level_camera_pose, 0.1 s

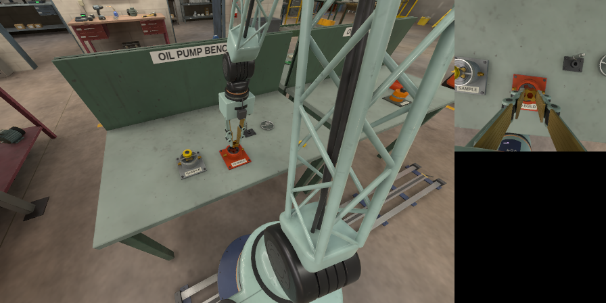R 37 527 534, 1 100 1, 92 -1 39, 33. Base. Camera 636, 0 76 66, 100 0 0
R509632383501600501592499539033 B500500500

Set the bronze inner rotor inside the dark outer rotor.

R509636382500600500592500539025
